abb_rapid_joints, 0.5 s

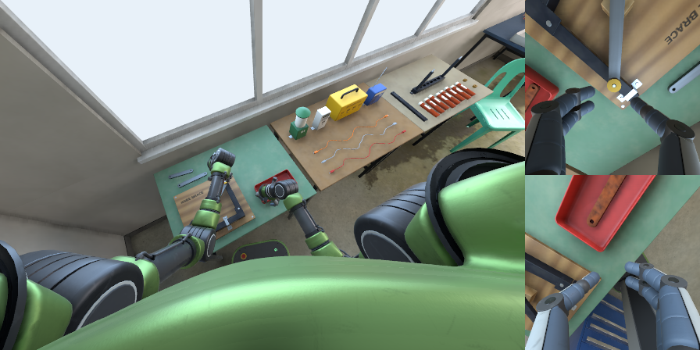R joints -17 -19 110 30 -62 129, 363 -87 959, 0 0 -100, -50 -87 0, 35, tips 0 -27 145, 12 25 146, -12 25 146. L joints -18 10 80 -36 -81 -103, 541 129 961, -2 -4 -100, 56 82 -4, 50, tips 0 34 145, 12 -32 147, -12 -33 147. Torso joints 843. Base. Camera 94 -12 1827, 43 -8 -90, -18 -98 0
T_ROB_R: MoveAbsJ [-16.6,-19.2,109.6,29.7,-62.2,129.1], vmax, fine, tool0;
T_ROB_R: g_MoveTo 35.0;
T_ROB_R: Set_thumb [0.0,-26.8,145.1];
T_ROB_R: Set_index [11.5,25.4,146.4];
T_ROB_R: Set_middle [-11.5,25.3,146.4];
T_ROB_L: MoveAbsJ [-18.5,10.4,80.1,-36.5,-80.6,-102.9], vmax, fine, tool0;
T_ROB_L: g_MoveTo 50.1;
T_ROB_L: Set_thumb [0.0,34.4,145.3];
T_ROB_L: Set_index [11.5,-32.4,146.5];
T_ROB_L: Set_middle [-11.5,-33.1,146.7];
Set_torso [842.5];
Set_base [0.0,0.0,0.0];

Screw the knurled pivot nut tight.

T_ROB_R: g_MoveTo 34.7;
T_ROB_R: Set_thumb [0.0,-26.9,145.0];
T_ROB_R: Set_index [11.5,24.8,146.2];
T_ROB_R: Set_middle [-11.5,24.6,146.3];
T_ROB_L: MoveAbsJ [-18.5,10.2,86.1,-36.0,-85.5,-106.5], vmax, fine, tool0;
T_ROB_L: Set_thumb [0.0,34.3,145.4];
T_ROB_L: Set_index [11.5,-32.3,146.4];
T_ROB_L: Set_middle [-11.5,-33.0,146.8];
Set_base [0.1,0.1,0.0];
